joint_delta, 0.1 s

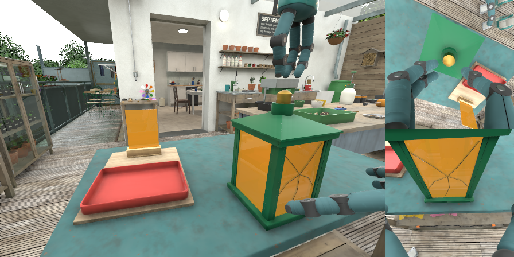R joints 28 18 -14 114 -139 70 -104, 507 -45 103, 54 62 -56, 75 -66 1, 126, tips 0 -102 126, 12 102 128, -12 102 128. L joints 108 26 -62 46 -92 106 -158, 580 48 302, 1 1 -100, -93 37 0, 37, tips 0 28 146, 12 -27 146, -12 -27 146. Torso joints 478. Base. Head 29 16. Camera 190 45 279, 84 46 -28, 48 -88 0

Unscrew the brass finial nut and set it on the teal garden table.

R509490488481484487500500t500500500i500500500m500500500 L500502501504501501502501t500500500i500500500m500500500 B500500500
